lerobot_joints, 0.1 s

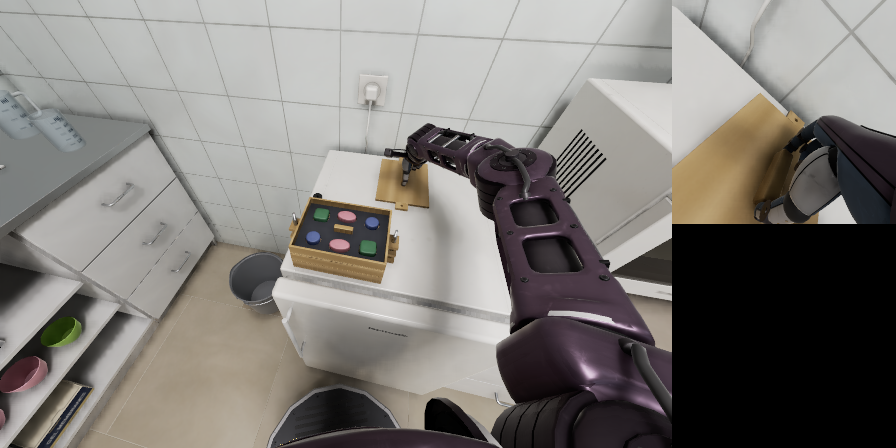R joints 88 32 -117 43 83 -40 45, 690 -329 27, 0 0 -100, 93 -38 0, 37, tips 12 5 104, 13 73 105, 5 37 61, -8 34 54, -18 33 49. Torso joints 646. Base. Camera 128 -15 513, 63 -11 -77, -17 -99 0
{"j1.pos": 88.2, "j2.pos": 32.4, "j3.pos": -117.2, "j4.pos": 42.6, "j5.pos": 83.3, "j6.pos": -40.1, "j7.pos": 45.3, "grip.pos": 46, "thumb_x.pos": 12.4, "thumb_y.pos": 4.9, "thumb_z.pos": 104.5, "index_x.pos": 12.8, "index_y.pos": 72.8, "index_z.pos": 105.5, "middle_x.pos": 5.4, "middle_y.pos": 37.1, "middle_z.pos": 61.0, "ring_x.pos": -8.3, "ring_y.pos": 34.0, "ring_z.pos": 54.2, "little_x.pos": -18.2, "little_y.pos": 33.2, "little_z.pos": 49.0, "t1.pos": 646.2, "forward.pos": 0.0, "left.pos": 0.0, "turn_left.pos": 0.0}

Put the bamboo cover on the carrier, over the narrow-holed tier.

{"j1.pos": 88.6, "j2.pos": 32.7, "j3.pos": -117.1, "j4.pos": 43.3, "j5.pos": 83.3, "j6.pos": -40.3, "j7.pos": 45.2, "grip.pos": 27, "thumb_x.pos": 14.0, "thumb_y.pos": 29.4, "thumb_z.pos": 101.9, "index_x.pos": 14.3, "index_y.pos": 50.3, "index_z.pos": 102.9, "middle_x.pos": 5.4, "middle_y.pos": 37.1, "middle_z.pos": 58.2, "ring_x.pos": -8.3, "ring_y.pos": 34.0, "ring_z.pos": 52.7, "little_x.pos": -17.1, "little_y.pos": 33.7, "little_z.pos": 47.0, "t1.pos": 646.2, "forward.pos": 0.2, "left.pos": 0.0, "turn_left.pos": 0.0}
